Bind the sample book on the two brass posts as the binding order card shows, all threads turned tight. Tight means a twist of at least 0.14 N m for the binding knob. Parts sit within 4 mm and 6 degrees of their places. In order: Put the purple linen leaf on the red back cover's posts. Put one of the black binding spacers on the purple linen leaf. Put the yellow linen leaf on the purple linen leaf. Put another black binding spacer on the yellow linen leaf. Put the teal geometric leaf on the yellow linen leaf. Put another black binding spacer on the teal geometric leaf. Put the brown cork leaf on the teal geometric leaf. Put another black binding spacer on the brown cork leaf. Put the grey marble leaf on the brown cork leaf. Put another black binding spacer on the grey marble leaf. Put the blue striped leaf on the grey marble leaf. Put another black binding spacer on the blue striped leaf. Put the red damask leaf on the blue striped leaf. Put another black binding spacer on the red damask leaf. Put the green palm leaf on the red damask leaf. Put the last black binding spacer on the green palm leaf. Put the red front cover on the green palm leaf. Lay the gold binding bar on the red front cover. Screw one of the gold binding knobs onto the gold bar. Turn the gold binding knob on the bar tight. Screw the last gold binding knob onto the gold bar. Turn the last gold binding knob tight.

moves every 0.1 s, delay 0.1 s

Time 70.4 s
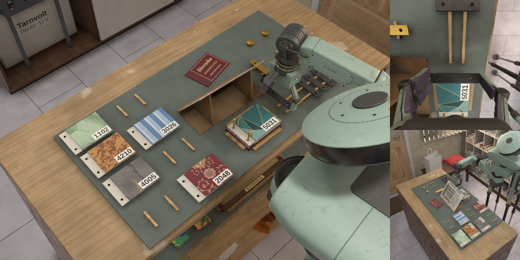C553 R561777488501600501566501425099e634733437

R457490465e486483511
R457490465e483481512
R457492464e480481514
R461496467e480485514
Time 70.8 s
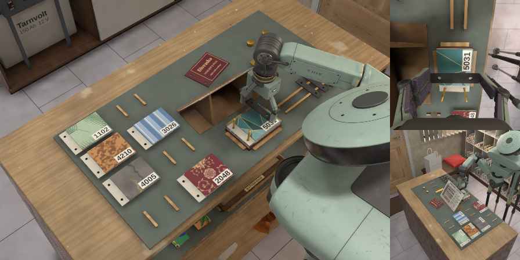C553 R546774476501600501566500425099e629727440

R468501474
R480505483499500501500
R490505491
hold
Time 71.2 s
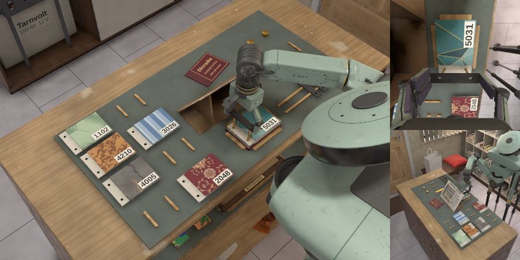C553 R534775466500600501566500425099e622722446

hold
hold
R500501501
R501503502
